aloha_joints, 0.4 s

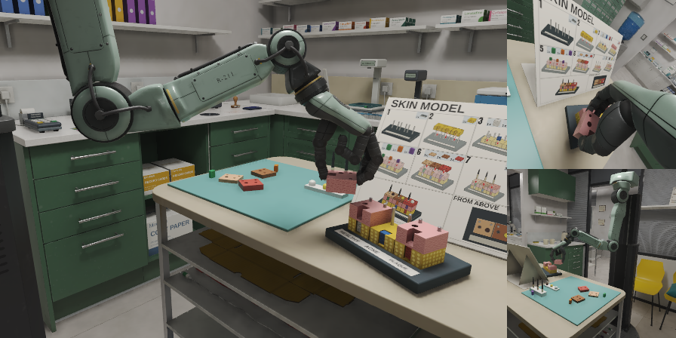R joints 37 0 114 -14 -81 22, 447 -318 134, -1 1 -100, 48 -88 -1, 51, tips 20 20 149, 31 89 150, 8 89 150, -13 51 67. Torso joints 813. Base. Camera -218 -681 347, 71 65 -27, 67 -74 1
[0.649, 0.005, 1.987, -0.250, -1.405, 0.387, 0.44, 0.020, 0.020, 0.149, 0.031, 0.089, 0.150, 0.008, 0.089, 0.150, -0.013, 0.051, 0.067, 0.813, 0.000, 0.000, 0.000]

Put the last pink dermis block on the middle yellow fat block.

[0.833, 0.077, 1.947, 0.032, -1.384, -0.050, 0.31, 0.021, 0.040, 0.146, 0.030, 0.079, 0.149, 0.008, 0.078, 0.147, -0.013, 0.051, 0.068, 0.813, 0.000, 0.000, 0.000]
